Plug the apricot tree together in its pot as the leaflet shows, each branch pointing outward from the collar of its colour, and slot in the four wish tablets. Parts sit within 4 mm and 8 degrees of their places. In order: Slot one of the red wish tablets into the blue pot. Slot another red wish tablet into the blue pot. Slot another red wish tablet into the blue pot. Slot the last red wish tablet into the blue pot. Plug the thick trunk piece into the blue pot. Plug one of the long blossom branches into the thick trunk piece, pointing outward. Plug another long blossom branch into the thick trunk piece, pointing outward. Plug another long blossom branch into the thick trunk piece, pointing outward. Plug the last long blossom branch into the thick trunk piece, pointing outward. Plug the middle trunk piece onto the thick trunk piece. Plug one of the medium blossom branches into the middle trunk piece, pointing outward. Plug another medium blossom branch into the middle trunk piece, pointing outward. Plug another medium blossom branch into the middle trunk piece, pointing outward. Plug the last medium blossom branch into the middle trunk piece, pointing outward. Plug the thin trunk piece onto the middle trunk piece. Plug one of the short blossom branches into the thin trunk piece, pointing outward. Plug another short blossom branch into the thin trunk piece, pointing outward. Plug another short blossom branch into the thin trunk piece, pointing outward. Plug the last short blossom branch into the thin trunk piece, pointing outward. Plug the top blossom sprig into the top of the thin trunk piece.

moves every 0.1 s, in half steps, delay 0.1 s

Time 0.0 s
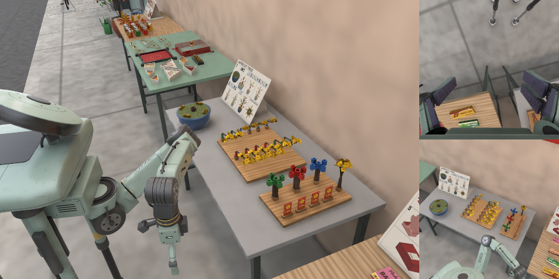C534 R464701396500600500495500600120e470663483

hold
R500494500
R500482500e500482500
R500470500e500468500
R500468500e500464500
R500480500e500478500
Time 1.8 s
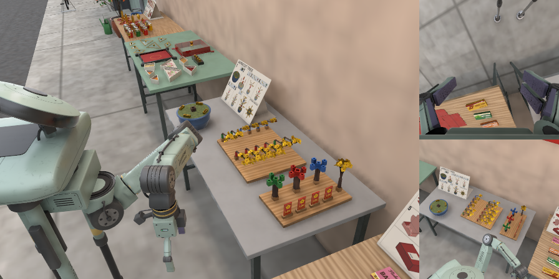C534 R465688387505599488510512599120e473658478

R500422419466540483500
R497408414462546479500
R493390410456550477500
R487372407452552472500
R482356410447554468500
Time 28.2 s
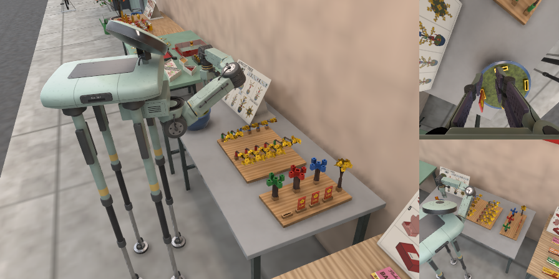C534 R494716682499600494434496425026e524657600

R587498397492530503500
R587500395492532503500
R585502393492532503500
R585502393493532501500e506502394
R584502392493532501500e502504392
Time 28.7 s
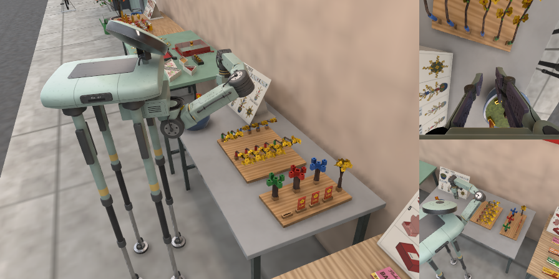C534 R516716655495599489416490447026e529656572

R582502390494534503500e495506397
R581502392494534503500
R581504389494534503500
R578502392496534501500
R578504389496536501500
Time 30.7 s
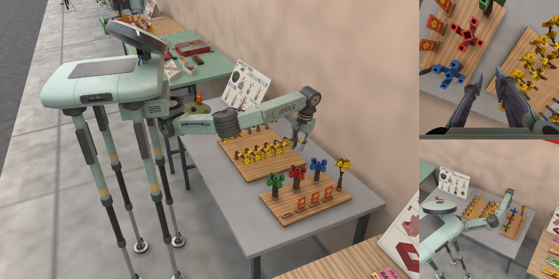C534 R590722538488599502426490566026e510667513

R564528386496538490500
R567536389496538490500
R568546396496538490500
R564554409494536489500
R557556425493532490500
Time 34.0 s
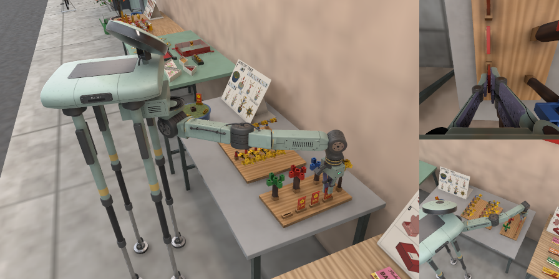C534 R612750503500600500463500593004e524688523

hold
R500492500
R500484500
R500474500
R499466501500498500500
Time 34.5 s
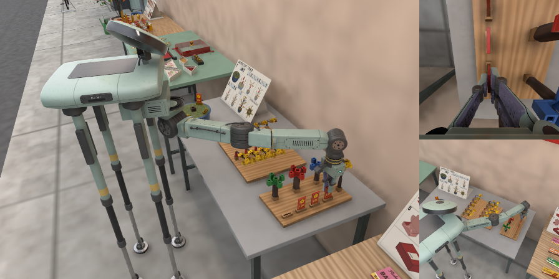C534 R612747503500600500463500593004e524687524

R490448510500488500500
R478432520499478501500
R462412536500464503500
R448402553501450504500
R437404570500440506500
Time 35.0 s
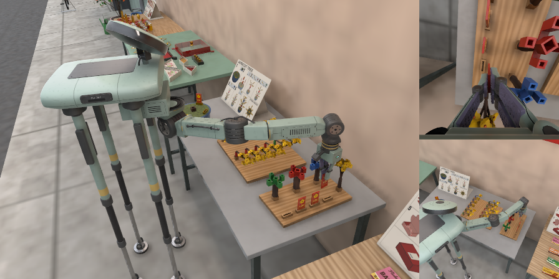C534 R605729510499600499441500581004e515674516

R431418581500438506500
R427432594501436507500
R427448600503438508500
R426462607503438508500
R426472612503438508500
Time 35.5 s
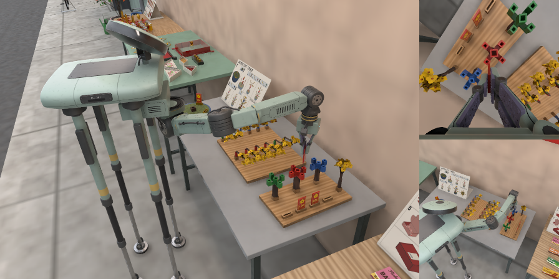C534 R587713533496600497408497538004e503661509

R423480615503440508500e486488494
R426488612503442508500
R425492614503442506500
R425494614501442507500
R422496614501442507500
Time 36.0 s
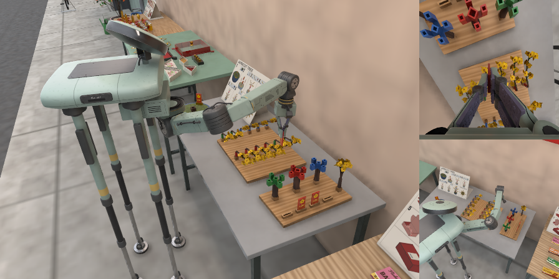C534 R567709562493600495401492486004e501657509

R422500611501444507500
R419502611501444504500
R418502612501442504500e533502529
R419504608501444504500e539504538
R419506608501444504500e543504545
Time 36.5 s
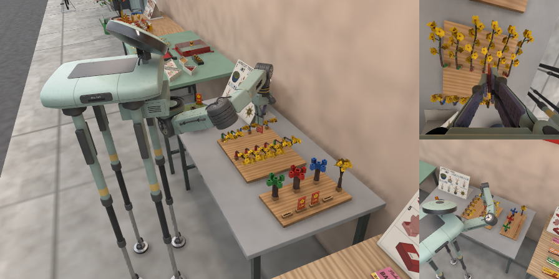C534 R546709590493599491420489441004e507656517

R416506608501444504500
R416506605503444503500
R415506604503444503500
R412508607503444503500e564528583
R412508604503444503500e566536596
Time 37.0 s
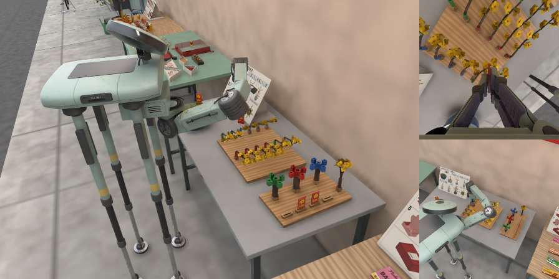C534 R524711617497599488459488410004e520657534

R410510605504444501500e556524606
R410508600504446501500e536502609
R408508600504446501500e528498617
R410510597504446501500e519500620
R406510598506446503500e511502626
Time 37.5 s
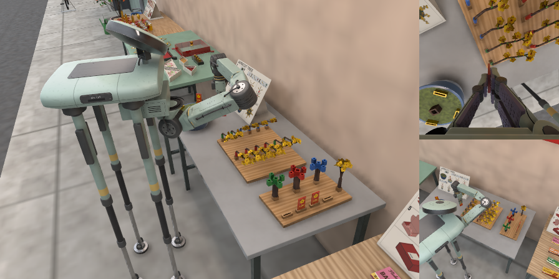C534 R501713643501600490507490401004e530659563

R403510598506448503500e503506629
R405510597506448503500
R405512594506448503500
R402512597506448503500
R400512596506450503500
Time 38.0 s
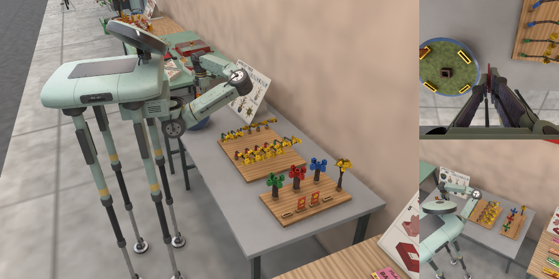C534 R476716667503600494552494415004e527660597

R405514594506452503500
R403516593507450504500
R405518591507450504500e444528608
R409520587504454504500e441532600
R423522576503462503500
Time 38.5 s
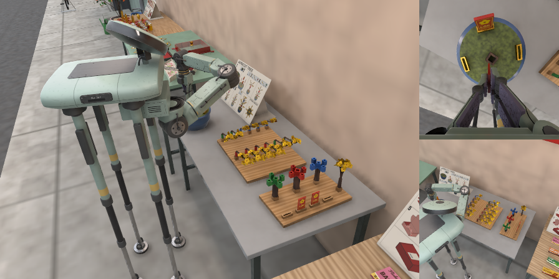C534 R451721690501600498583498444004e513666626

R445520553504474501500
R468518533504484501500
R487512516
R499506507501498501500
hold
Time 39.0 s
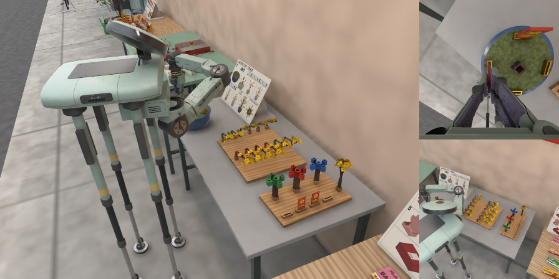C534 R443724698500600500590500457004e507669635

hold
hold
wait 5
R501502499499500501500
R503506500
R503510500497500500500
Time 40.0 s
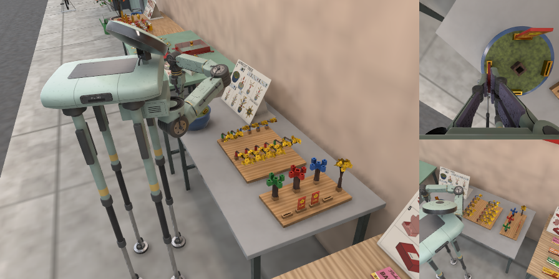C534 R443725698500600500590500456004e507669634

R501514501
R500516500
R500516500
R500516500
R500516500
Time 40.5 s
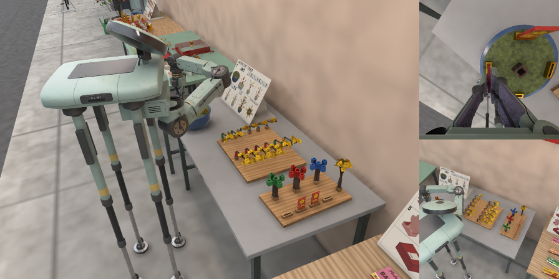C534 R443729698500600499590500457004e507671635

hold
hold
hold
R500502500500500500520
hold
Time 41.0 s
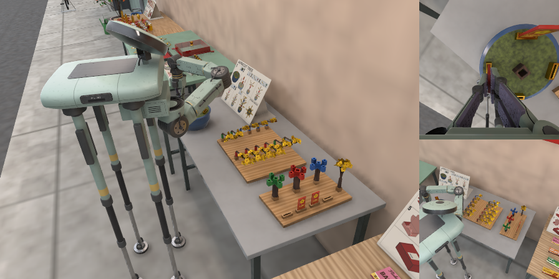C534 R443730698500600499590500456006e507671635

hold
hold
hold
hold
R500494500
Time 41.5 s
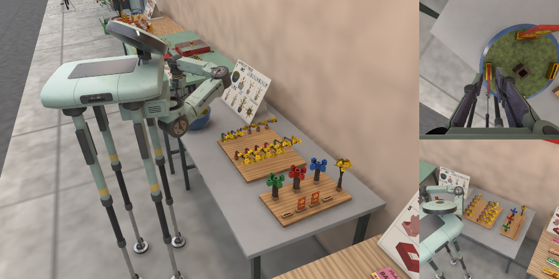C534 R443730698500600499590500456026e507671635

R500482500
R500468500
R500456500
R507454493499500501500
R521458479
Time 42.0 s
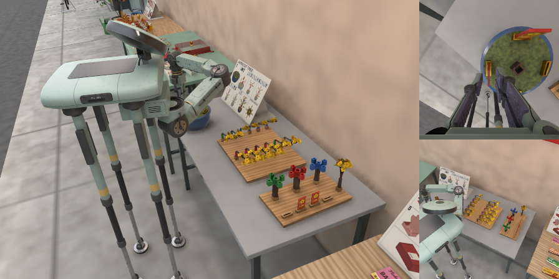C534 R444722698500600499590500457026e507668634

R545466457497502503500
R569468433497502503500
R587474414496504504500
R597480404496504504500e575506392
R598486403494506503500e570518389
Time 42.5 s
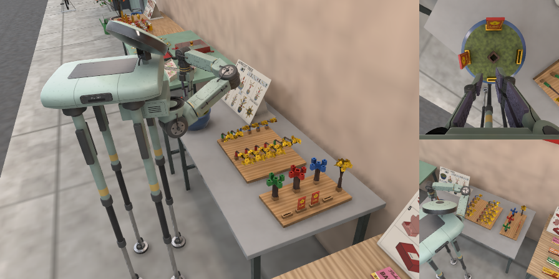C534 R461714681497600497589502454026e521666615

R602492402494506503500e561518381
R601498403494506503500e550518378
R602500402494508503500e540518374
R600504402493510501500e529514371
R597504402493510501500e510490364
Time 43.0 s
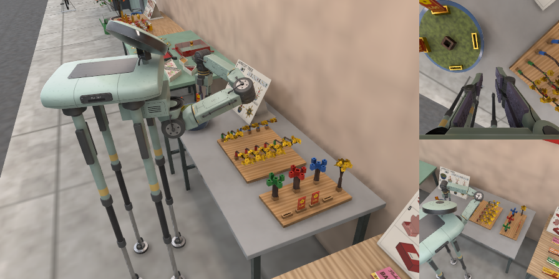C534 R487713656494600494586503448026e534670582

R598506400493510501500
R598504397496512501500e489494363
R595506400496512501500e478492369
R594504399497512500500e471498376
R591504399497512500500e461494383
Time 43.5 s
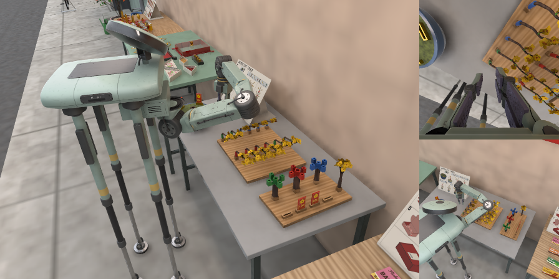C534 R511714630491599492580502440026e530669547

R591506396497514500500e451488387
R591506393496514499500
R590506395499514499500e444490411
R587506395499514499500e444488423
R585506393500516497500e448500430
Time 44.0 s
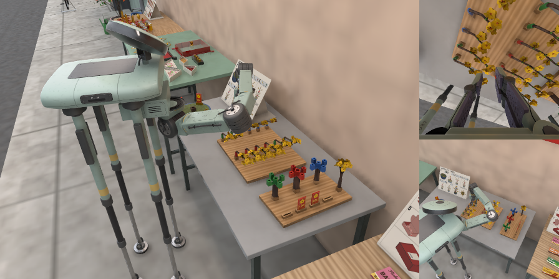C534 R534716603490599493572502430026e517667521

R585506390500516497500e456518437
R584510389500514497500e454506447
R582510388500514497500e452486458
R581508389500514497500
R581508389501514496500
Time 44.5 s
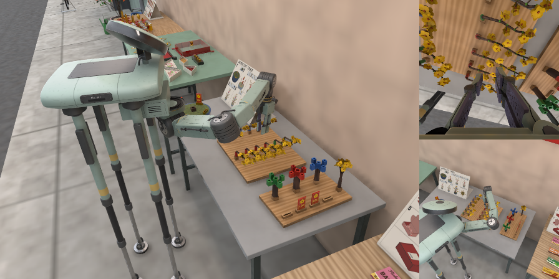C534 R555718574490599495562502422026e505668508

R581510386500516494500
R580510388500516494500
R578510386500514494500
R577512385501514493500
R575516383501514493500
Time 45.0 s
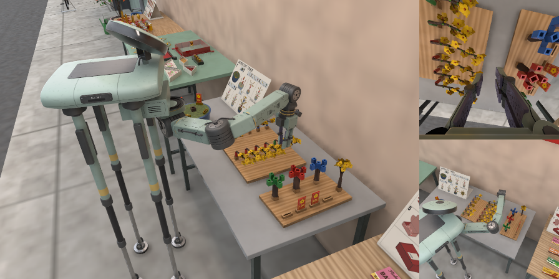C534 R575720545494600498551501414026e501672503

R573520383501514493500
R568526382500512494500
R560534382499510493500
R550542381499510493500
R540550385500508494500
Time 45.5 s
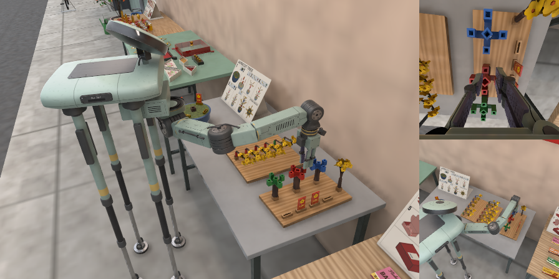C534 R591727514498600500542501409026e504678503

R530558395500506497500
R522558421500504497500
R514548452
R508530480
R504514496
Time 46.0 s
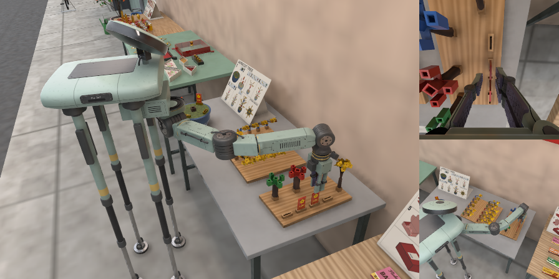C534 R596739496499600501539501408026e507685504

R501504501499500499500
hold
hold
hold
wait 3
R500510500
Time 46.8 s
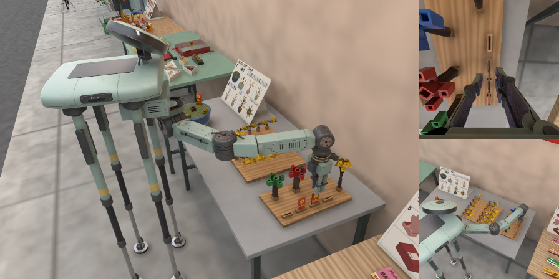C534 R596740496500600500539500408026e506685504

R500522500
R501540499
R501548499
R500542500
R500528500
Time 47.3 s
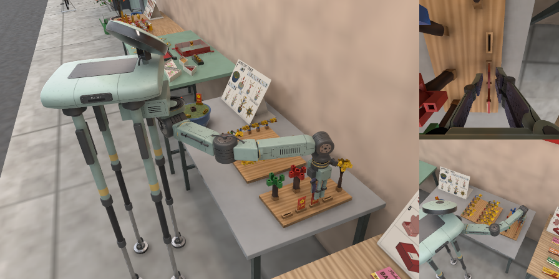C534 R596749496500600500539500408026e506690503

R500512500
hold
hold
R500500500500500500474
hold
hold
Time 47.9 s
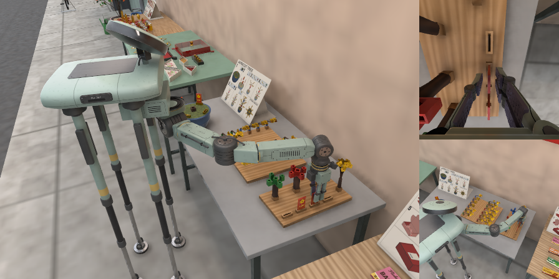C534 R596750496500600500539500408023e506690503

hold
hold
hold
hold
hold
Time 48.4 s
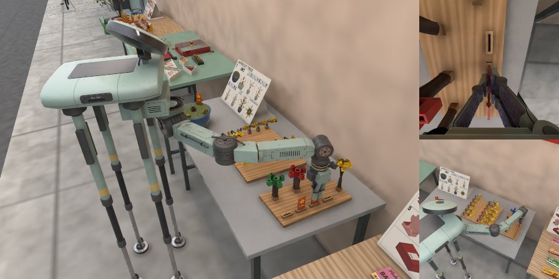C534 R596750496500600500539500408004e506690503

hold
hold
R500492500
R500484500
R500474500
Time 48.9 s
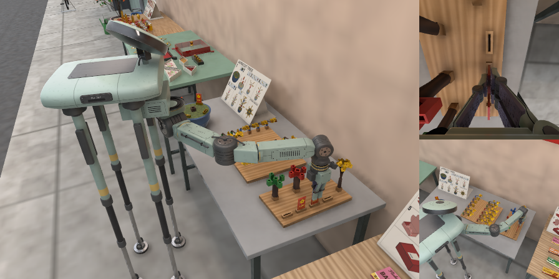C534 R596749496500600500539500408004e506690503

R499466501
R496446507497498500500
R490424518496496499500
R482404536492492500500
R472394554489490500500
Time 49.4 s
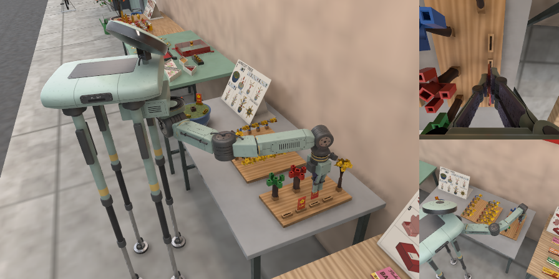C534 R595736498501600498540498409004e504681502

R464394574490488502500
R456408588492488503500
R450430602494486503500
R444450614496486504500
R442468619499488504500e492478503
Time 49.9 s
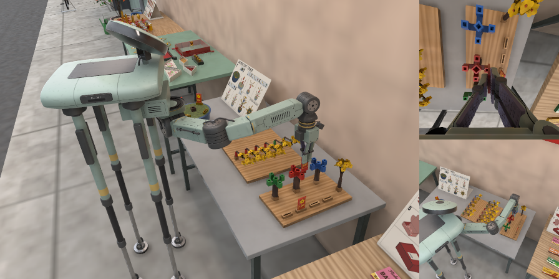C534 R584713520501599489550490414004e497667502

R439480622500488506500
R437488624500486506500
R436494622501486507500
R436500622501486507500
R435504624503488506500
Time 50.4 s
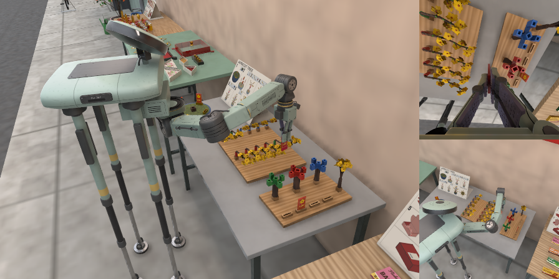C534 R568708551499599487560490421004e498662505

R435506624501488504500
R432508624501486504500
R432508621503486503500
R429510621504486504500
R429510621504486504500
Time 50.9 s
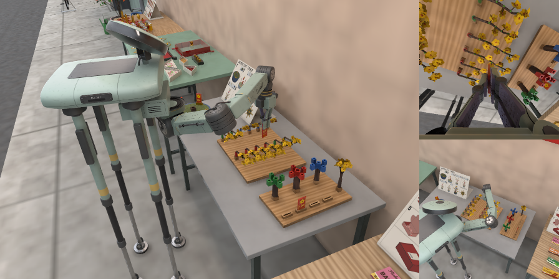C534 R551710582498599487570492429004e506658514

R428512619503486503500
R425512622504486501500e550494566
R425512617506486503500e560520570
R423512618506486503500e563524581
R425512614504488501500e552508590
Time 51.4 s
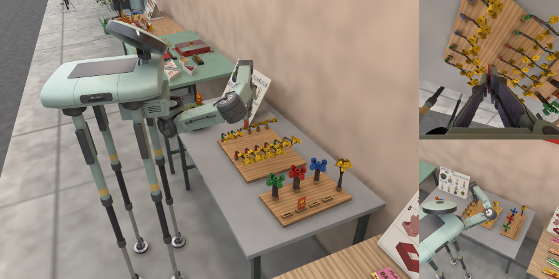C534 R531713612498599489578495438004e520659532

R422512614504488501500e548506597
R419512614507488501500e549522607
R419514611507488501500e541520610
R418514612507488501500e525504617
R418514610506488500500e517506620
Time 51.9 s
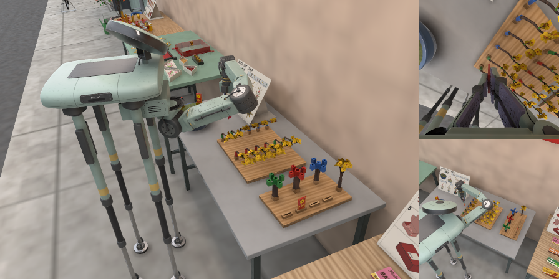C534 R511716641498600493585497447004e530661560

R418514610507490499500e517528626
R416516611508492500500e505526629
R417518607508492500500e490512622
R422518600507492499500
R429520590507494499500
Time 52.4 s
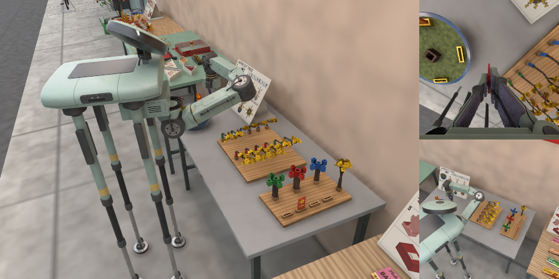C534 R490720669499600497589499454004e530664593

R451520564506496500500
R471520538
R489512517
hold
hold
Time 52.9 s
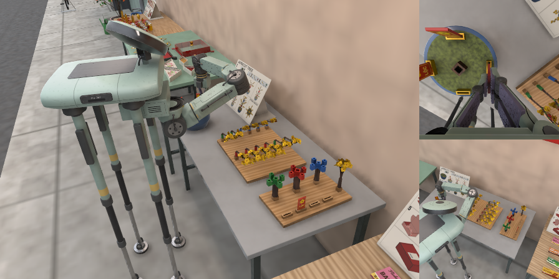C534 R480725681500600500590500456004e527665603

hold
hold
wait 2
R500504500501500499500
R500506500
R500510500501498499500
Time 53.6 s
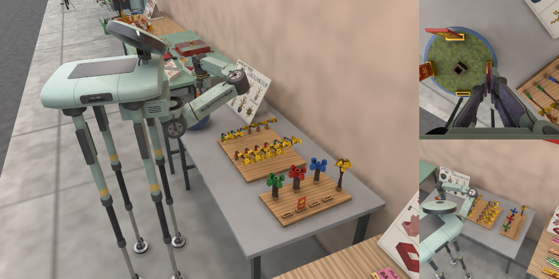C534 R480725681501600501590500456004e527665603

R500512500
R500516500
R500516500
R500518500
R500516500
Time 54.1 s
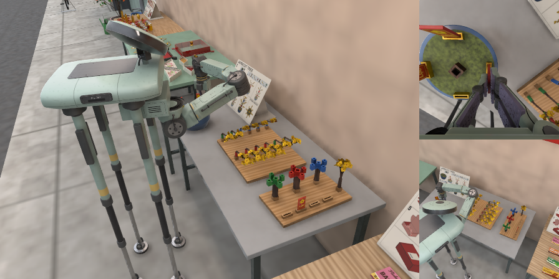C534 R480729681501600501590500457004e527667603

R500510500
hold
hold
R500504500500500500520
hold
hold
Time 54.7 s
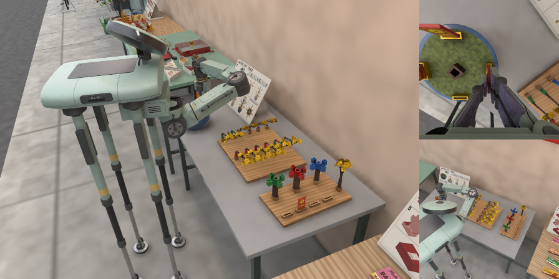C534 R480730681501600501590500457010e527667603

hold
hold
hold
R500494500
R500482500
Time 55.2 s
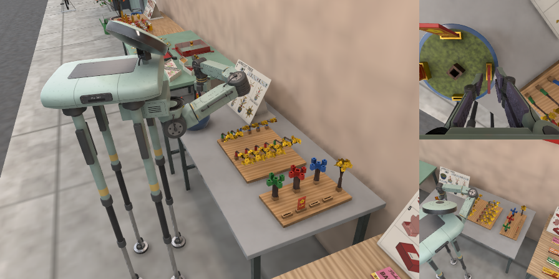C534 R480730681501600501590500457026e527667603

R500468500
R500456500
R506454491500502500500
R515458476
R535466447499504501500
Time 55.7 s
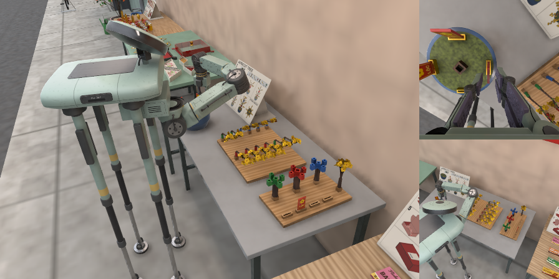C534 R481720678501600501590500456026e527663600

R554470419496504504500
R567476398497506506500e529510382
R574484385496508504500e526518368
R577492382496510504500
R575498383494510503500
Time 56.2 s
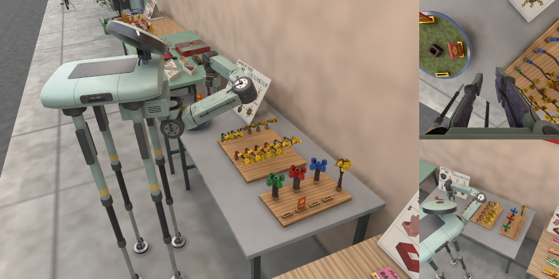C534 R498714653497600499587502451026e533665570

R575504383494512503500
R574506382494512503500
R575508381494512503500
R572508381494512503500e455506375
R570508381496514501500e444500380
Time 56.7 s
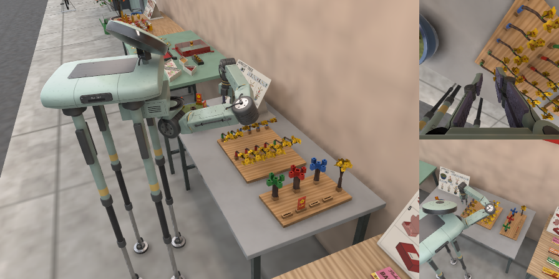C534 R517716623494600497581503442026e527670536

R570508378496516501500e438502389
R567508381496516501500e428490399
R568510376496516501500e426492410
R565508376497516500500e429506419
R565508376499516499500e424494429
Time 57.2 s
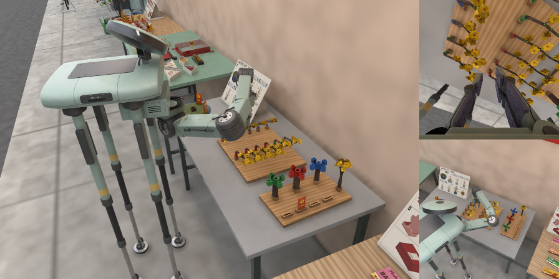C534 R534718592492600496572503431026e509671510

R563510376497516497500e426488441
R561508375497516497500e435500450
R560510376499516499500
R560512376500516497500
R557514376500516497500e452498472
